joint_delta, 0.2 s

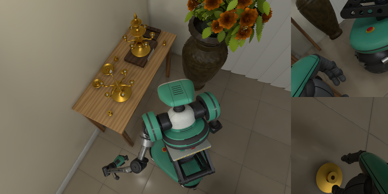R joints 6 12 -9 53 -25 -28 96, 204 -319 80, -21 25 -94, 44 -84 -32, 62, tips 15 40 124, 23 115 120, 4 119 120, -9 31 79, -18 32 71. L joints -18 28 52 61 96 -101 -136, 89 508 367, 5 -25 -97, -48 84 -25, 24, tips 14 -27 124, 24 -66 125, 7 -66 125, -10 -40 66, -22 -40 60. Torso joints 9. Base. Camera -200 261 2022, 45 -7 -89, -33 -94 -9

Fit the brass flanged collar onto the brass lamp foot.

R519491505462482516515501t500499500i500504498m500502500r500500499l501500500 L500500500500500500500501t500500500i500499500r500500500l500500500 B500500500
